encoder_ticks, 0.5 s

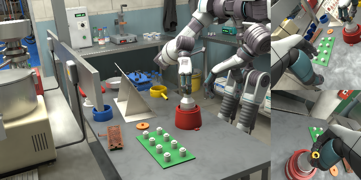R joints 57 17 -63 119 33 -84 30, 504 180 205, 0 1 -100, 66 75 0, 20, tips 21 34 153, 34 73 155, 9 77 154. L joints 93 89 -86 100 116 -57 -49, 568 539 304, 1 0 -100, -65 76 -1, 69, tips 21 -13 153, 34 -102 155, 9 -103 155. Torso joints 543. Base. Camera 1266 1349 716, -35 -88 -34, -91 40 -9
2695,2241,1326,3401,2428,1089,2394,20,21,34,153,34,73,155,9,77,154,3109,3060,1065,3182,3367,1404,1495,69,21,-13,153,34,-102,155,9,-103,155,543,0,0,2048

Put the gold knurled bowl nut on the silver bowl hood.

2638,2110,1308,3384,2095,757,2809,6,23,47,150,33,66,153,9,72,153,3110,3060,1066,3183,3366,1403,1497,70,21,-13,153,34,-103,155,9,-103,155,542,0,0,2048
